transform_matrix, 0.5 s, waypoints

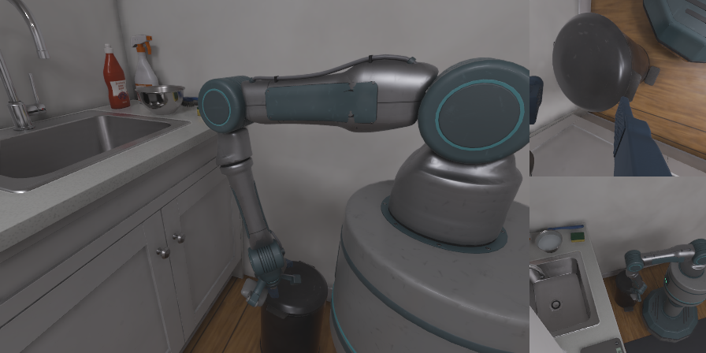R 397 -7 456, 20 -35 -92, -26 88 -39, 90. Camera -36 451 1163, 65 -62 -43, -69 -73 1
matrix: -0.946 -0.256 0.197 0.397 -0.312 0.883 -0.351 -0.007 -0.084 -0.393 -0.915 0.456; gripper: 0.090

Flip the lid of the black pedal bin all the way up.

matrix: -0.942 -0.253 0.221 0.388 -0.325 0.852 -0.410 0.004 -0.085 -0.458 -0.885 0.402
